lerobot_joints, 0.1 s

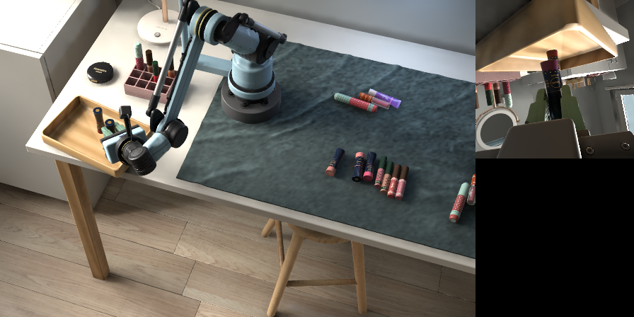R joints 17 44 144 -61 112 -78, 275 -267 92, -60 -66 -45, 74 -67 0, 20. Camera 1187 326 1327, -59 -18 -79, -31 95 1
{"j1.pos": 17.2, "j2.pos": 44.0, "j3.pos": 143.7, "j4.pos": -61.0, "j5.pos": 111.9, "j6.pos": -78.1, "grip.pos": 21}

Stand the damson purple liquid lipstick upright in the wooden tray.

{"j1.pos": 17.2, "j2.pos": 45.1, "j3.pos": 144.7, "j4.pos": -61.0, "j5.pos": 111.9, "j6.pos": -78.0, "grip.pos": 17}
